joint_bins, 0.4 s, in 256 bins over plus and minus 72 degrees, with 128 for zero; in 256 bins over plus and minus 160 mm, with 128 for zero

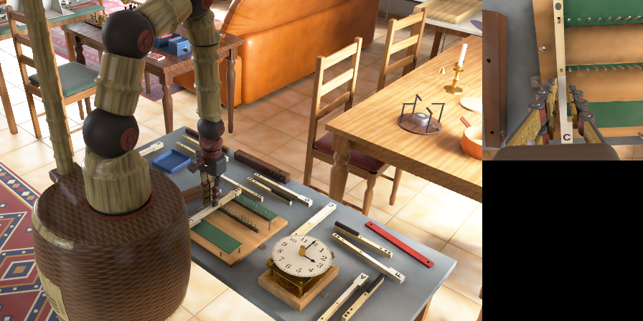R joints -16 22 47 106 -1 5 9, 403 110 73, 0 0 -100, 14 -99 0, 16. Torso joints 340. Base. Camera -385 -969 1095, 54 64 -54, 77 -64 2

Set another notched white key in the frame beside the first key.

135 128 118 120 129 145 101 54 128 128 128 128
